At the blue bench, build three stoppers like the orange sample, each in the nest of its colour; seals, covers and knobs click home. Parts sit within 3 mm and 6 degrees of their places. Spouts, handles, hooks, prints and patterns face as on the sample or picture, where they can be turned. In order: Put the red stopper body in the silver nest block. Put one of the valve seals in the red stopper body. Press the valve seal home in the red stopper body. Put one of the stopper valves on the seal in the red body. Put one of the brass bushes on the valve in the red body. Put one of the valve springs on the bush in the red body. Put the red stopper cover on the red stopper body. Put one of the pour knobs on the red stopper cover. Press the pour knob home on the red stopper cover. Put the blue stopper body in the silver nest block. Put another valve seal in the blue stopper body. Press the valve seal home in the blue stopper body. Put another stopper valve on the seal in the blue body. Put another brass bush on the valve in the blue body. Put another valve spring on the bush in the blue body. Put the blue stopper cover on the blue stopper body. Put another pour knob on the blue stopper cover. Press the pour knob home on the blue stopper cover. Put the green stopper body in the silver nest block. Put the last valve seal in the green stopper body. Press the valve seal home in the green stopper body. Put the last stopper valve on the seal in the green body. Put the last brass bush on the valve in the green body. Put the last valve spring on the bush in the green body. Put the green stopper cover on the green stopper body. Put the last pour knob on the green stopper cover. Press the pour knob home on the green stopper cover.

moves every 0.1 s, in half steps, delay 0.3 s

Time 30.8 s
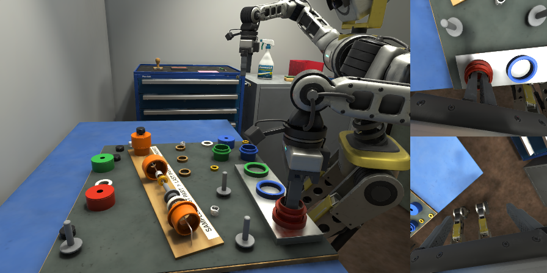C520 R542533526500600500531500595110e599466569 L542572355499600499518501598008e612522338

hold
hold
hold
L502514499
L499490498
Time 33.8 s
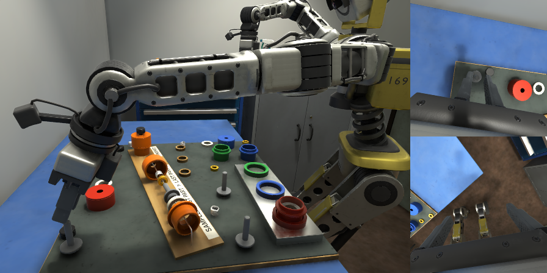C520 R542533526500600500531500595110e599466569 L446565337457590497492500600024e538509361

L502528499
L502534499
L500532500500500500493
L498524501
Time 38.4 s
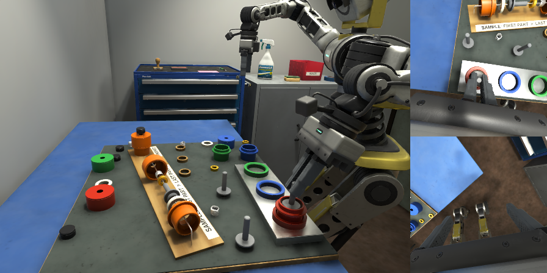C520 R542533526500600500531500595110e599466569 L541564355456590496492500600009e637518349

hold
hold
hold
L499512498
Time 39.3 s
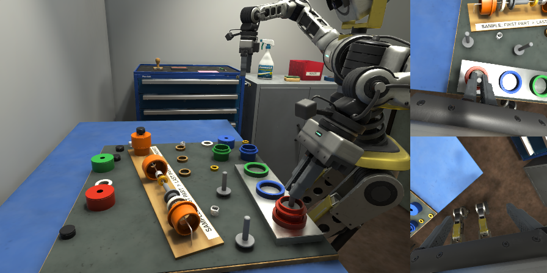C520 R542533526500600500531500595110e599466569 L541565355457590496492500600023e637517349

L500478500
L498458501
L490456517502496496500
L478466535501492492500
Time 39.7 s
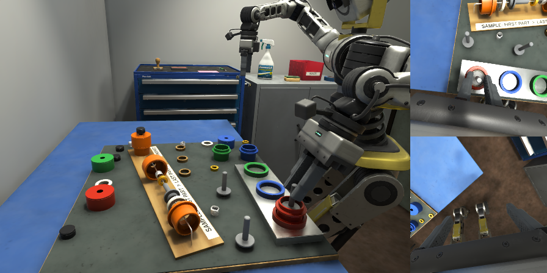C520 R542533526500600500531500595110e599466569 L541563355456590496492500600023e637517349

L464486557501488487500
L457506574503484483512e380480448
L451524586503484480500e347484454
L447534589505482479500e333488468
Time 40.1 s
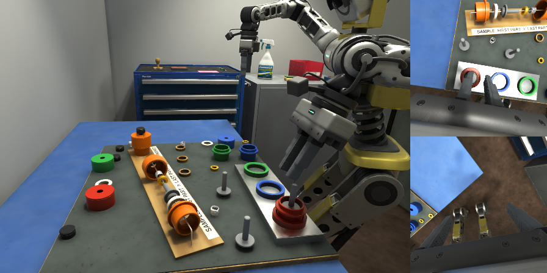C520 R542533526500600500531500595110e599466569 L537556362462592495486500599023e626512342

L449540590505480479500
L447540591505482479500
L448542593508482480500
L448542593509482481500
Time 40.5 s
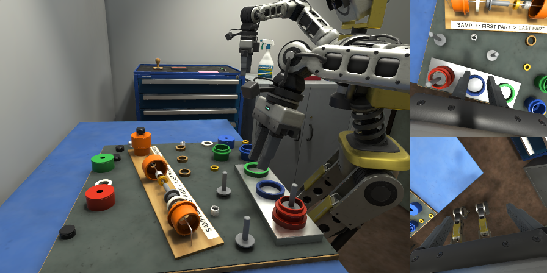C520 R542533526500600500531500595110e599466569 L526562380477597493473500596035e592509335

L450542592507482483500
L452544585507484483500
L462540568507488485500
L473534548506490491500
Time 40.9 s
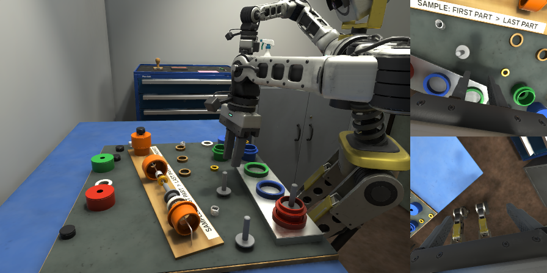C520 R542533526500600500531500595110e599466569 L514571400492600496461500592035e561511343

L487520526
L494506509
Le498494501
hold
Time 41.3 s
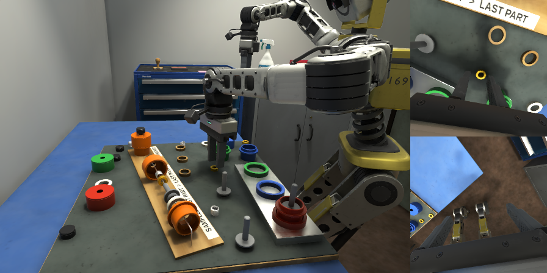C520 R542533526500600500531500595110e599466569 L508578411500600499454501589035e548513351

hold
L502510499
L499518498500500500494
L499518498
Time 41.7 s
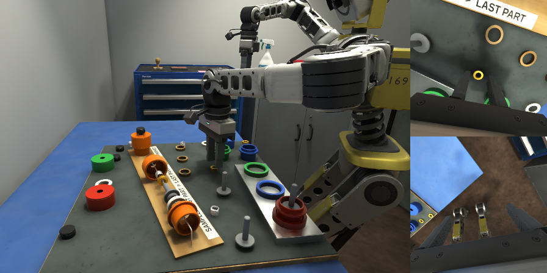C520 R542533526500600500531500595110e599466569 L508578411500600500454500589035e548513351

L500512500
L501506502
hold
L500500500
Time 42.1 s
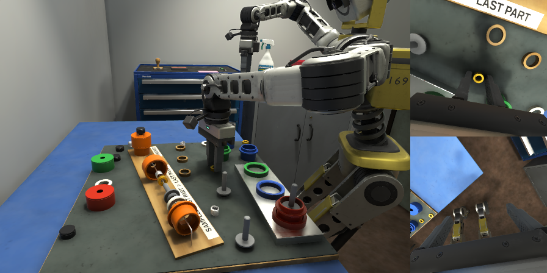C520 R542533526500600500531500595110e599466569 L508582410500600500454500589029e548514352

L500500500500500500494
hold
L500500500500500500494
hold
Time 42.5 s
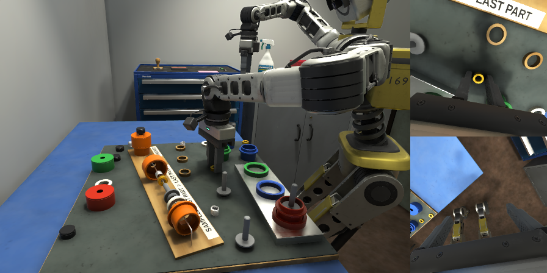C520 R542533526500600500531500595110e599466569 L508582411500600500454500589023e548514352

hold
hold
L503476493500500500494
L508452487
L516434474
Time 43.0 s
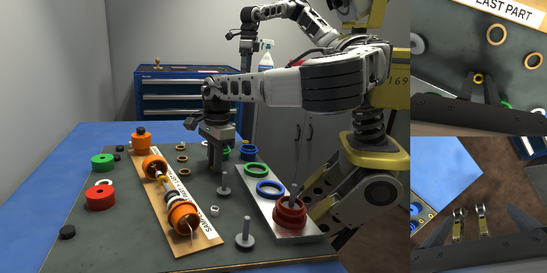C520 R542533526500600500531500595110e599466569 L508582411500600500454500589021e548514352

L524426461
L532422445
L539424434
L545436422
